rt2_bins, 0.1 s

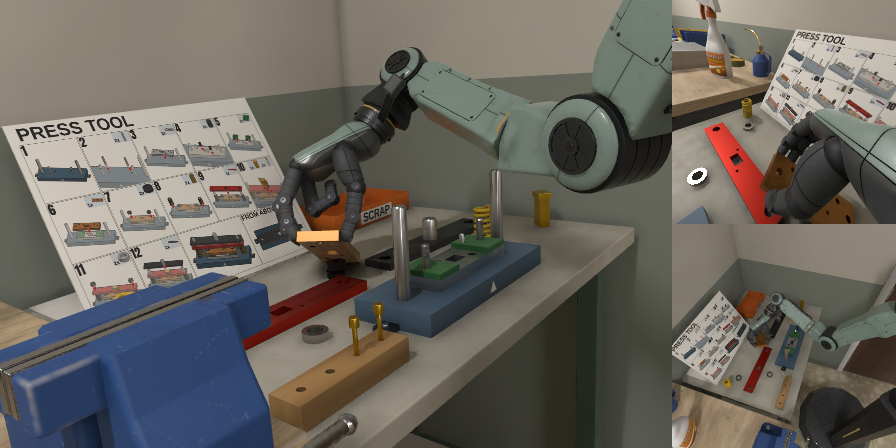R 456 406 88, -47 10 -88, 21 98 1, 52, tips 19 20 149, 30 91 150, 8 91 150, -13 52 67. Base. Camera -389 382 306, 97 0 -24, -2 -100 -8

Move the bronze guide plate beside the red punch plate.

0 128 126 128 128 128 132 173 128 128 128 128 128 128 128 128 128 128 128 128 128 128 128
